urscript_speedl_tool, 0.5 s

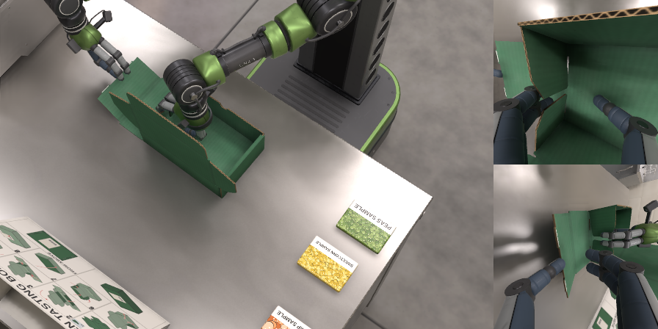R -319 1688 980, 61 63 -48, 49 -78 -39, 30, tips 0 -24 145, 12 23 146, -12 23 146. L -174 1719 864, -37 88 29, 69 47 -54, 59, tips 0 35 144, 12 -42 147, -12 -41 147. Base. Camera 1752, -1 92 40, 100 1 0

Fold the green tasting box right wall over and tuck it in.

speedl(in_tool([0.000, 0.033, -0.004, 0.00, 0.00, 0.00]), a=5) # right
rq_move(202) # right
set_thumb([0.000, 0.000, 0.000]) # right
set_index([0.000, 0.000, 0.000]) # right
set_middle([0.000, 0.000, 0.000]) # right
speedl(in_tool([0.000, 0.000, 0.000, 0.00, 0.00, 0.00]), a=5) # left
rq_move(110) # left
set_thumb([0.000, 0.001, 0.001]) # left
set_index([0.000, 0.000, 0.000]) # left
set_middle([0.000, -0.001, 0.000]) # left
set_base([0.000, 0.000, 0.000])
